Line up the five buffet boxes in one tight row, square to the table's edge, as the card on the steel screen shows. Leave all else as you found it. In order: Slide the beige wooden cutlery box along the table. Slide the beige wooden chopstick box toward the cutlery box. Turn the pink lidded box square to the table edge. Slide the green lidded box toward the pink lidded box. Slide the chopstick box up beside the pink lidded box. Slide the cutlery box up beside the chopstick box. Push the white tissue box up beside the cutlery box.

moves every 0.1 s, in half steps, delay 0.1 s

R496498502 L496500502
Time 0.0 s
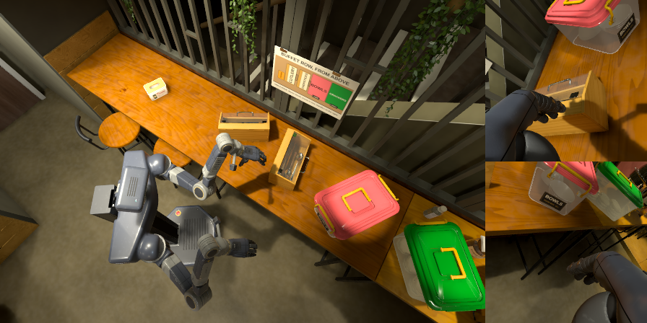C565 R487795278500600500600500508096t515488623i521606624m504606625r487607622l472604602e441801228 L500785374500600500400500492096t515512623i521394624m504394625r487393622l472396602e440794345

Lt507496501i500497499m500499500
Lt537473501i501491496m500491499r500496499
Lt558443487i503475486m500478495r498487495l497496497
Lt551418467i505470479m500461483r496472485l494491493
Lt511412453i505470475m500464479r496469480l490484486
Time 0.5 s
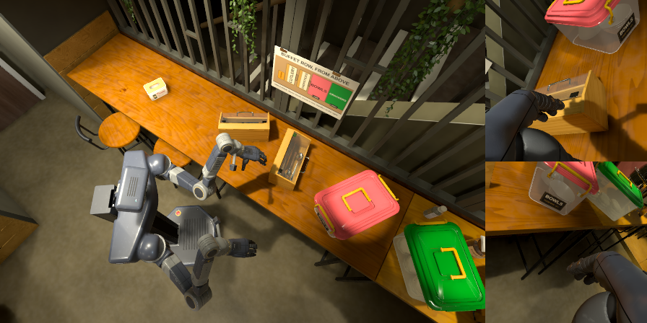C565 R487795278500600501600500508096t515488623i521606624m504606625r487607622l472604602e441801228 L500785374500600500400500492082t564476619i523379617m504378623r486385619l471395602e440794345

Lt486437463i503484485l491484485
Li501492491m500491491r498489489l493487486
Ll497495493
Lt492496499i500497496
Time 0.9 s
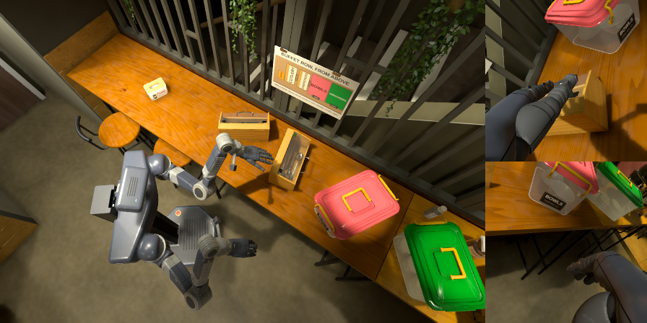C565 R487795278500600501600500508096t515488623i521606624m504606625r487607622l472604602e441801228 L500785374500600500400500492032t564401577i526359600m504348604r483358600l462380589e440794345

Rt507504501i500503499m500501500 Lt495497499r500499499l499498497
Rt537527501i501509496m500509499r500504499 Lt496498499
Rt558557487i503525486m500522495r499513495l497504497
Rt551582467i505530479m500539482r497528485l494509493
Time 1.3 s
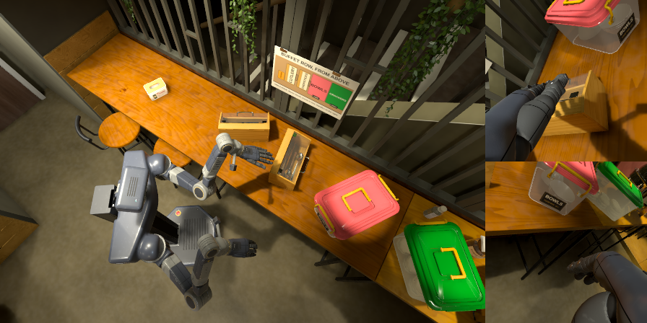C565 R487795278500600501600500508095t538501625i522610622m504612625r487609621l472604602e441801228 L500785374500600500400500492028t556396575i526359600m504347602r482355598l461380589e440794345

Rt511588453i505530475m500536479r495531480l490516486
Rt486563463i503516485l491516485
Ri501508491m501509491r498512489l493513486
Rt486512493l497505493
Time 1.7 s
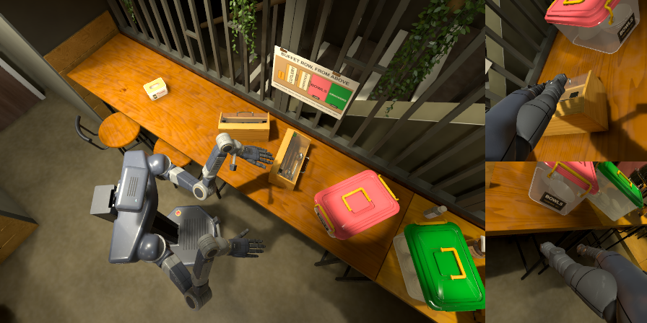C565 R487795278500600501600500508039t570591582i526640602m504650605r483640603l464617593e441801228 L500785374500600500400500492028t555396574i526359600m504347602r482355598l461380589e440794345

Rt492505498i500503496
R496496502l499502497 L496496502
R497490504e501492502 L496490502e501492502
R497482504e501484502 L497482504e501484502
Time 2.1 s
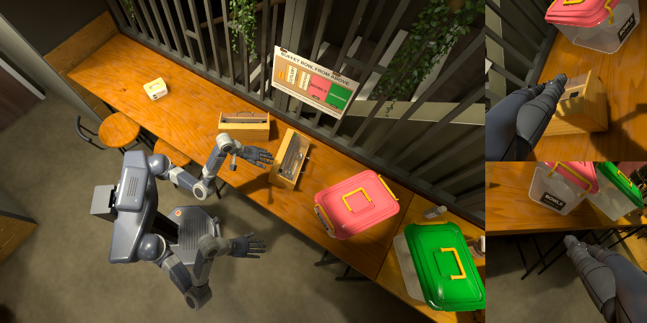C565 R487795278500600501600500508028t556604575i526641601m505653602r483645598l461620589e441801228 L500784374500600500400500492028t555396574i526359600m504347602r482355598l461380589e440794345

R496474502t501500500e500478500 L497474504e501476502
R498468501e500470500 L496468502e501470502
R498460501t499500500e501464502 L496460502e501462502
R496454502t497501500e502458504 L498454501e502456504
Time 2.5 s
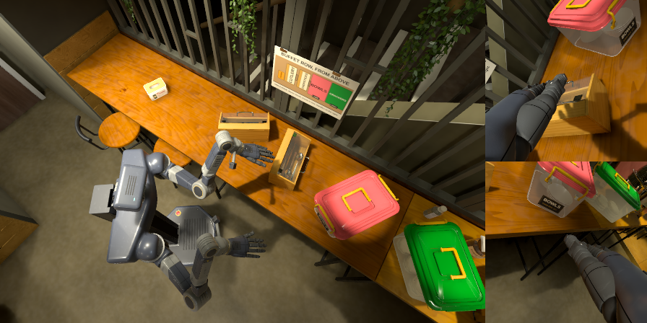C565 R487789278500600501600500508029t557603574i526641600m505653602r483645598l461620589e441795228 L500779375500600500400500492028t555396574i526359600m504347602r482355598l461380589e440789345

R496450502e502454504 L499450503e500454504
R497452504t496501500e502456504 L496454502e500456504
R497460504t501500500e501462502 L496462502e501464502
R496462502e501464502 L496462502e501464502
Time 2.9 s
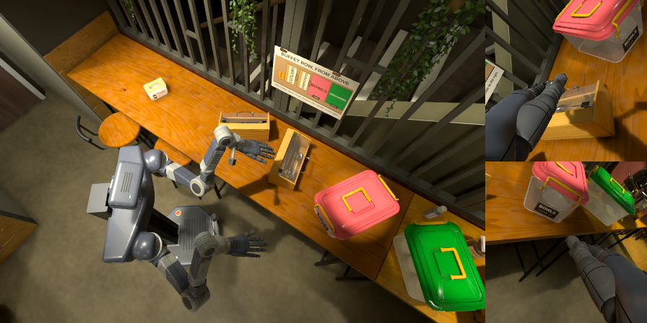C565 R487778278500600501600500508027t553605574i526641600m505653602r483645598l461620588e441784228 L500768374500600500400500492028t555396574i526359600m504347602r482355598l461380589e440777346

R498462501e500466500 L497462504e501464502
R496464502e501466502 L497464504e501466502
R496464502e501466502 L496466502e503466501
R496462502e500464500 L496464502e502466499
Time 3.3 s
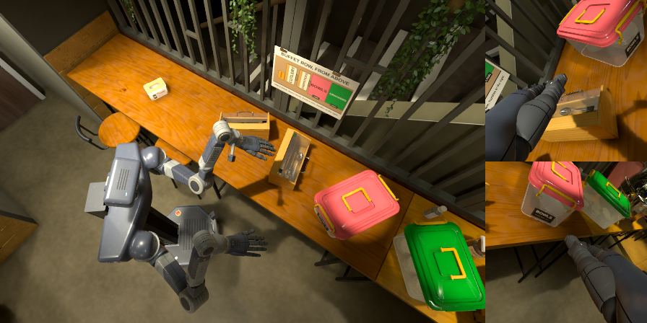C565 R487771278500600500600500508028t556604574i526641600m505653602r483645598l461620588e441776228 L500760375500600500400500492028t555396574i526359600m504347602r482355598l461380589e440769346

R496458502e500460500 L496458502e500460500
R496460502e501462502 L496460502e501460502
R497460504e501464502 L496462502e501462502
R497464504e503466501 L496464502e503466501
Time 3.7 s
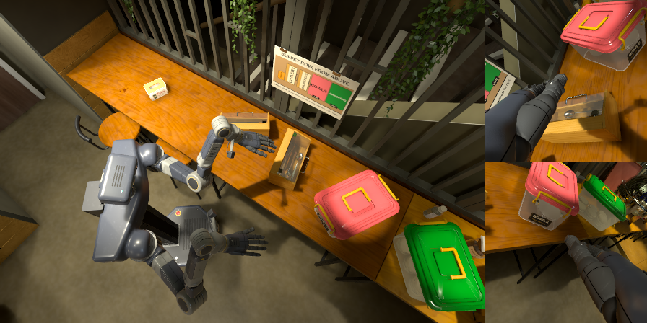C565 R487763278500600500600500508028t556604574i526641600m505653602r483645598l461620588e441769228 L500753374500600500400500492028t555396574i526359600m504347602r482355598l461380589e440762346

R496460502e503462501 L497460504e503462501
R496456502e500458500 L497456504e501458502
R496456502e500458500 L496458502e501458502
R496456502e501458502 L496456502e501458502
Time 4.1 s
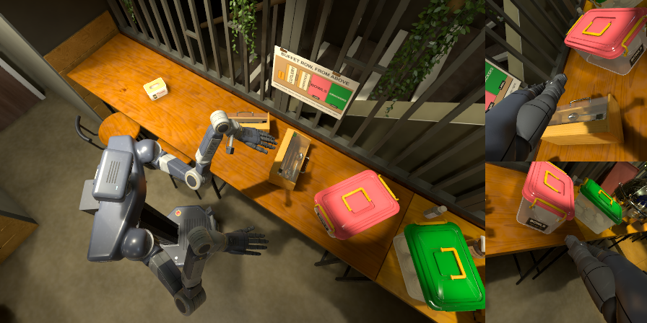C565 R487754278500600501600500508028t556604574i526641600m505653602r483645598l461620588e441761228 L500744374500600500400500492028t555396574i526359600m504347602r482355598l461380589e440754346

R496454502e501458502 L496456502e501456502
R497458504e501460502 L496458502e501460502
R497462504e501462502 L496462502e501464502
R496462502e501464502 L497464504e501464502
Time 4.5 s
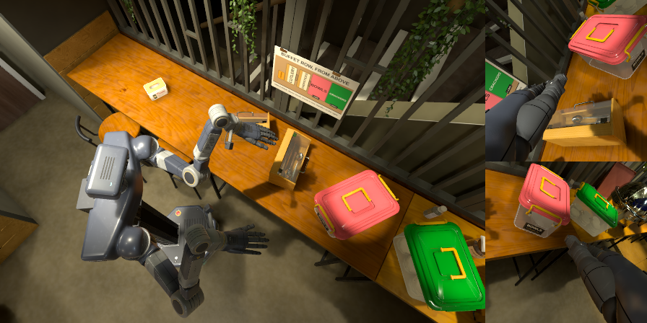C565 R487744278500600501600500508028t556604574i526641600m505653602r483645598l461620588e441749228 L500734374500600500400500492028t555396574i526359600m504347602r482355598l461380589e440742346

R496460502e501464502 L497462504e502462504
R496462502e501464502 L496462502e501464502
R497462504e501464502 L495462503e501464502
R496464502e503466501 L496464502e501466502
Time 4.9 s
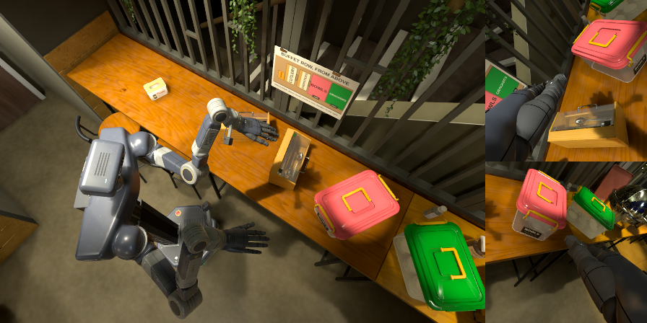C565 R487736278500600500600500508028t556604574i526641600m505653602r483645598l461620588e441741228 L500726374500600500400500492028t555396574i526359600m504347602r482355598l461380589e440734346

R496462502e503464501 L496462502e501464502
R496460502e501462502 L497462504e501462502
R497462504e501464502 L497462504e501464502
R497462504e501464502 L496462502e501464502
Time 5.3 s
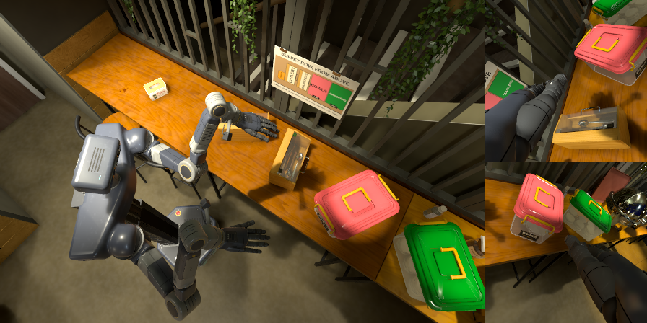C565 R487729278500600501600500508028t556604574i526641600m505653602r483645598l461620588e441735228 L500719374500600500400500492028t555396574i526359600m504347602r482355598l461380589e440728346

R496464502e501466502 L495464503e503466501
R496466502e502466499 L495466503e502466499
R496470502e501468497 L496470502e503470496
R496478502e499478498 L496478502e502478499
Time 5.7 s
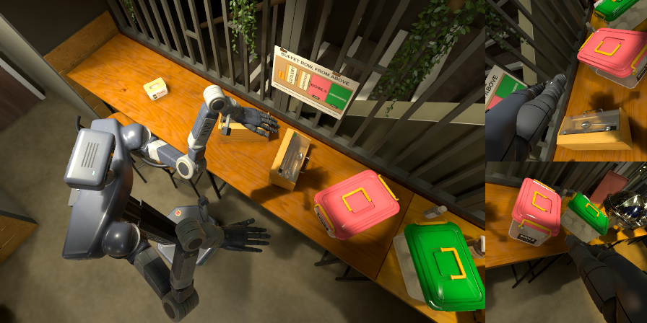C565 R487721278500600500600500508028t556604574i526641600m505653602r483645598l461620588e441727228 L500711375500600500400500492028t555396574i526359600m504347602r482355598l461380589e440720346

R496486502 L496488502e501488502
hold
L497496504
hold
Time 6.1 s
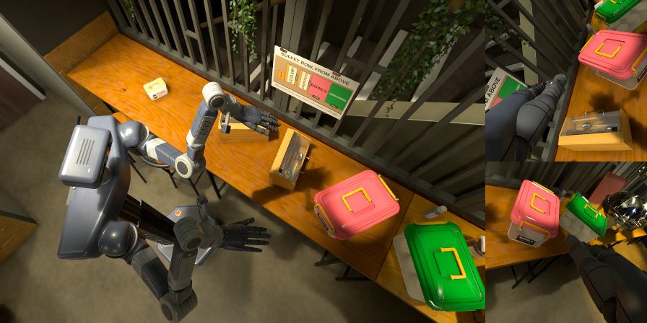C565 R487718278500600501600500508028t556604574i526641600m505653602r483645598l461620588e441724228 L500708374500600500400500492028t555396574i526359600m504347602r482355598l461380589e440718345

hold
hold
hold
L497496504499498498500
L500496504498494496500
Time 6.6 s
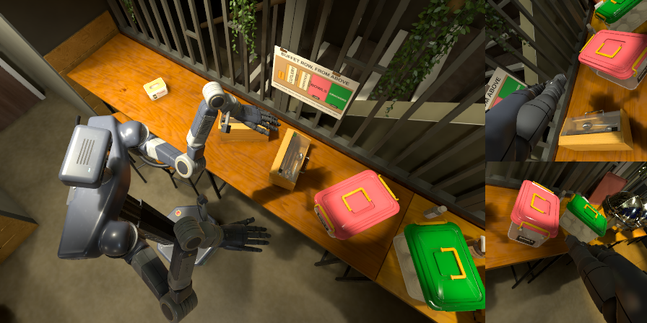C565 R487718278500600501600500508028t556604574i526641600m505653602r483645598l461620588e441724228 L500708374500600500400500492028t555396574i526359600m504347602r482355598l461380589e440717345

L505494504496490493500e505510506
L507492505493486490500e511516512
L511488508491482487500e513518516
L514486506489478483500e513522516
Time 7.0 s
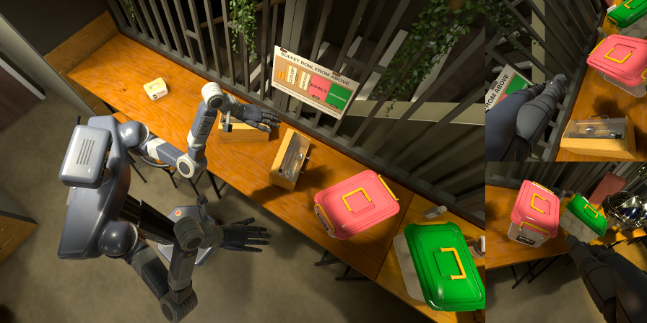C565 R487718278500600501600500508028t556604574i526641600m505653602r483645598l461620588e441724228 L502706375506600496402505484028t555396574i526359600m504347602r482355598l461380589e441719346

L516484505486474482500e516526521
L517482502484474479500e517530525
L520480499483474475500e518538531
L521478493479472473500e518540534
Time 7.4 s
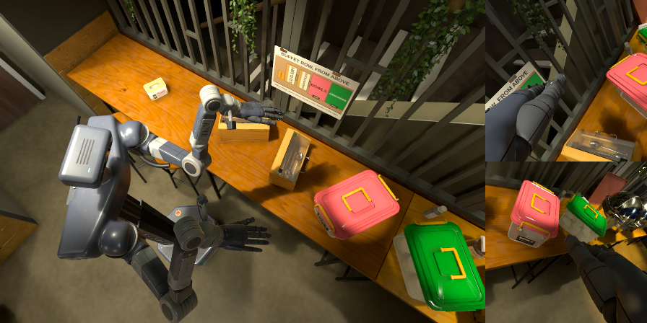C565 R487718278500600501600500508028t556604574i526641600m505653602r483645598l461620588e441724228 L508702374525596488410518462028t555396574i526359600m504347602r482355598l461380589e445727352

L523478488476474472500e516540535
L523482479474478471500e514542531
L522486468471482470500e513544538
L519492459467486472500e511550542
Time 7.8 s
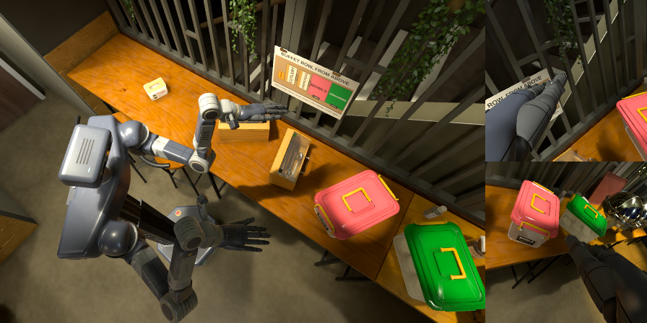C565 R488718278500600501600500508028t556604574i526641600m505653602r483645598l461620588e441724228 L514698370545587478421527444028t555396574i526359600m504347602r482355598l461380589e448733357

L519504450465490476500e508550541
L516510440464494478500e505548545
L512524433462498484500e503550548
L507538427460502489500e499548546
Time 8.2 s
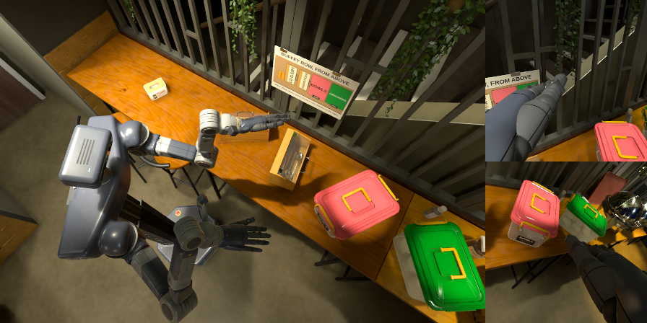C565 R488718278500600501600500508028t556604574i526641600m505653602r483645598l461620588e441724228 L519700355561568460430523432028t555396574i526359600m504347602r482355598l461380588e450747369

L501552420459504494500e495548547
L495566417456506503500e493546547
L487580419455508510500e490546546
L480590423456508516500e488544542
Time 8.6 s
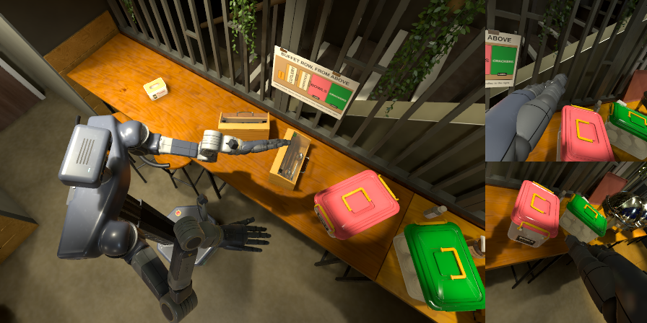C565 R487718278500600501600500508028t556604574i526641600m505653602r483645598l461620588e441724227 L519714336559552438428500431028t555396574i526359600m504347602r482355598l461380588e448757379

L474598428457508522500e486540541
L467602432458506528500e484538538
L460602440460504532500e484534533
L454602447464502535500e483532532
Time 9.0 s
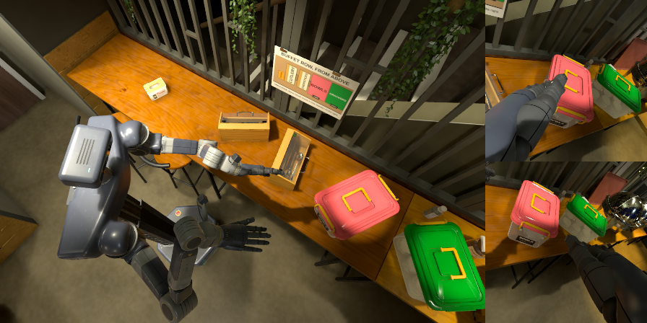C565 R487718278500600501600500508028t556604574i526641600m505653602r483645598l461620588e441724228 L512736319547541422429465439028t555396574i526359600m504347602r482355598l461380588e445766387

L451596453469502536500e484528529
L448590462472500537500e484524526
L449582468476498535500e484522522
L452570473480496531500e487518518
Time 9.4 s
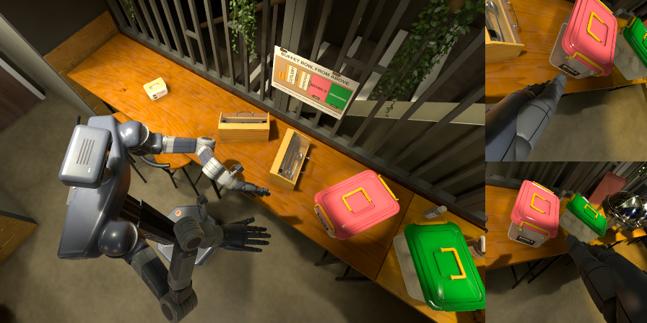C565 R487718278500600501600500508028t556604574i526641600m505653602r483645598l461620588e441724228 L502754311538535414440438448028t555396574i526359600m504347602r482355598l461380588e442770391

L456560480484496529500e488514515
L460550485488498524500e490512512
L469536489491498518500e493508508
L478524493493498513500e496506505
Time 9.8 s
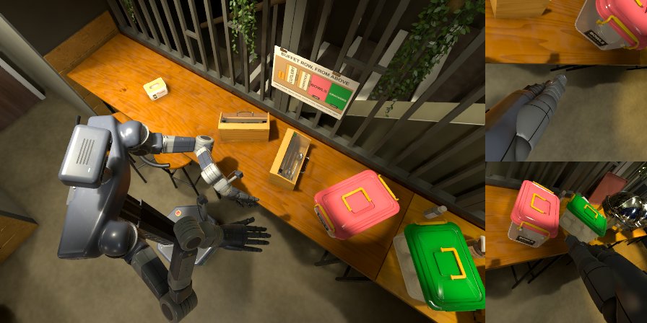C565 R487718278500600501600500508028t556604574i526641600m505653602r483645598l461620588e441724228 L494767306533532411456422455028t555396574i526359600m504347602r482355598l461380588e439774395

L487510498497500508500e497502504
L494504501499500503500
hold
hold
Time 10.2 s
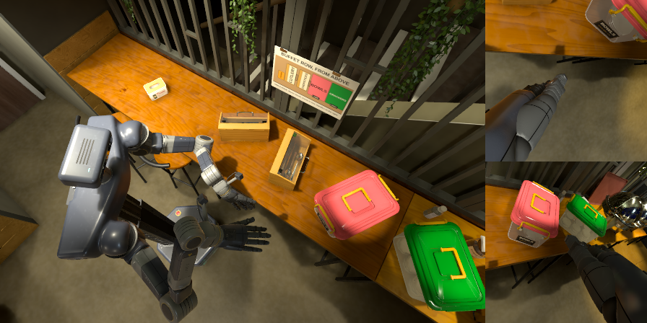C565 R487718278500600501600500508028t556604574i526641600m505653602r483645598l461620588e441724228 L492769305533532411460419457028t555396574i526359600m504347602r482355598l461380588e438775396

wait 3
L495496503
hold
L496496505
hold
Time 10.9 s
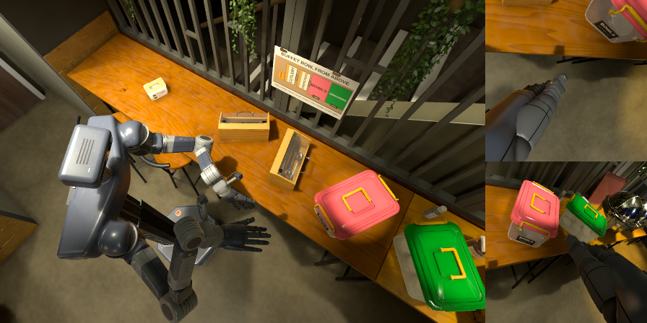C565 R487718278500600501600500508028t556604574i526641600m505653602r483645598l461620588e441724228 L492769305533532411460419457028t555396574i526359600m504347602r482355598l461380588e438775396

hold
R496512505504510507500e500500500 L496502502
R493530508511520517500e495498494 L496508502
R494548510517532525500e489498488 L498512501
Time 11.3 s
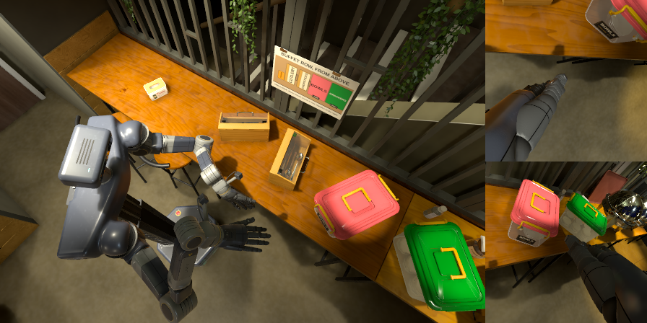C565 R487720279496600503600504503028t556604574i526641600m505653602r483645598l461620588e440724227 L491769305533532411460419457028t555396574i526359600m504347602r482355598l461380588e438776396

R496560509525542530500e488504486 L498514501
R498566510530546532500e483508480 L496516502
R500568509531544529500e474508471 L496516502
R503566505534544525500e466506466 L496514502
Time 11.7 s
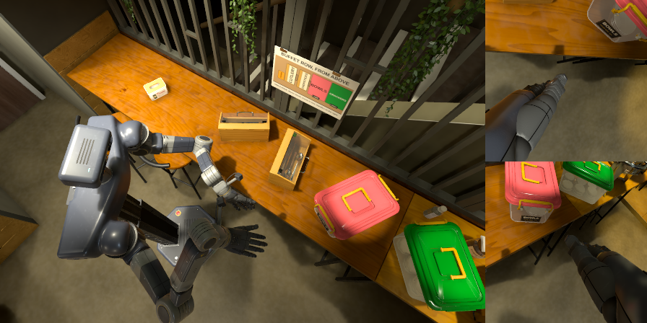C565 R486734282478594526593528476028t556604574i526641600m505653602r483645598l461620588e436725222 L491772305533532411460419457028t555396574i526359600m504347602r482355598l461380588e436778396

R505566502537546523500e464512465 L496514502
R508568498540546520500e467536467 L496516502
R509568495540546515500 L496516502
R510570493540546513500 L498514501
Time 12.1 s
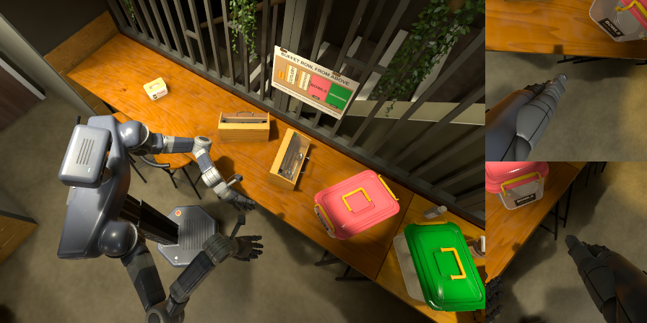C565 R488746283477581554577549460028t556604574i526641600m505653602r483645598l461620588e430729216 L491776305533532411460419457028t555396574i526359600m504347602r482355598l461380588e435779397

R511570490541546510500 L498514501
R511572487543546505500 L496516502
R509570486541544501500 L495514503
R504556487533536499500 L495512503
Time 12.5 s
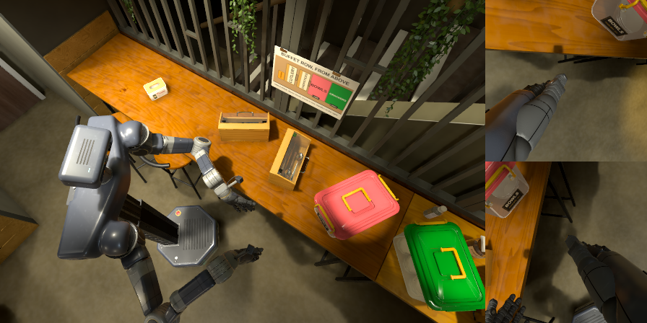C565 R492761281495557582558569456028t556604574i526641600m505653602r483645598l461620588e421750211 L492779305533532411460419457028t555396574i526359600m504347602r482355598l461380588e433781397

R502540490524526499500 L497508504
R501522497
R499506503502504499500
hold
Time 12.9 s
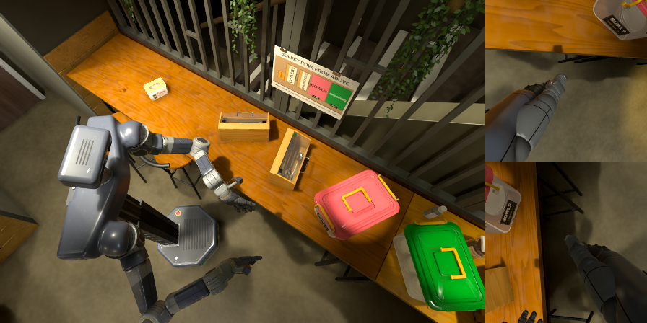C565 R494770279513540591550577459028t556604574i526641600m505653602r483645598l461620588e411765211 L491781305533532411460419457028t555396574i526359600m504347602r482355598l461380588e432783397

R498498501
hold
hold
R495496503 L496498500
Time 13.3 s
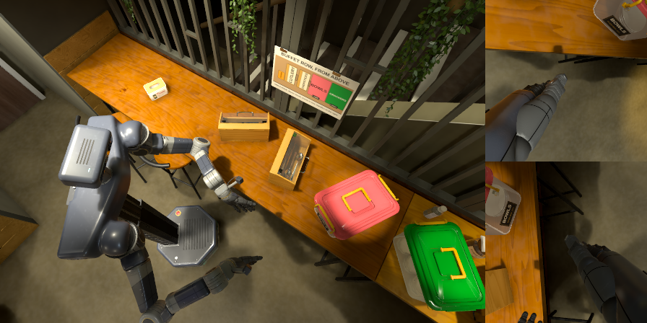C565 R494770279513541590549576458028t556604574i526641600m505653602r483645598l461620588e411765211 L492781305533532411460419457028t555396574i526359600m504347602r482355598l461380588e432783397

R493496504
L496500502
hold
hold
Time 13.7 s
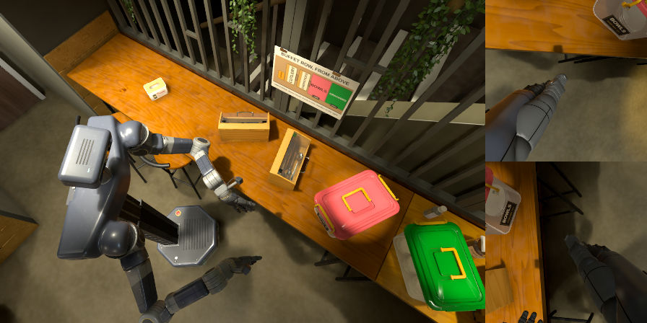C565 R493770279513541590550576458028t556604574i526641600m505653602r483645598l461620588e411765211 L491781305533532411460419457028t555396574i526359600m504347602r482355598l461380588e432783397

R496498502
B501499501
B503496507
B507491516
B511485525
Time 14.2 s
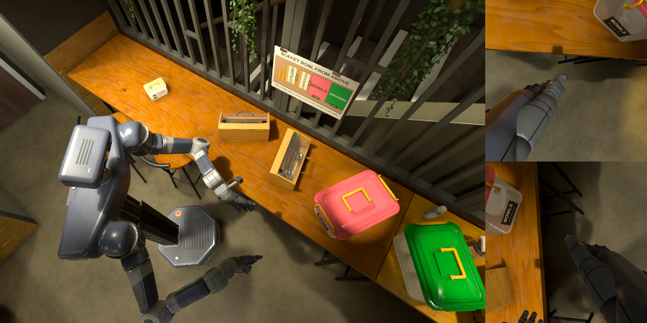C565 R494770280512541590550576459028t556604574i526641600m505653602r483645598l461620588e412765211 L492781306534532411460419456028t555396574i526359600m504347602r482355598l461380588e432783397

L502500499 B516480534
B520476543
B524471551
B527467557
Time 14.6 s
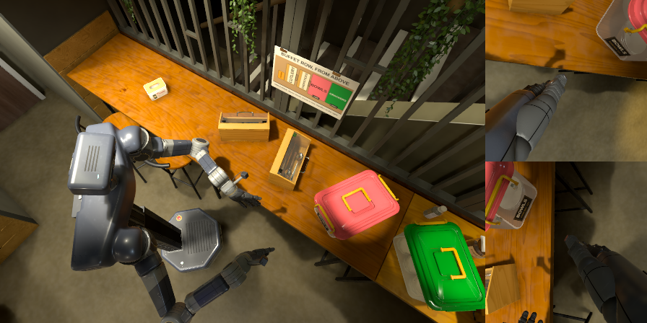C565 R507770287502541591554576465028t556604574i526641600m505653602r483645598l461620588e431765210 L502781313544532416466419452028t555396574i526359600m504347602r482355598l461380588e432783396

B530464564
B532462569
B535460574
B537458577
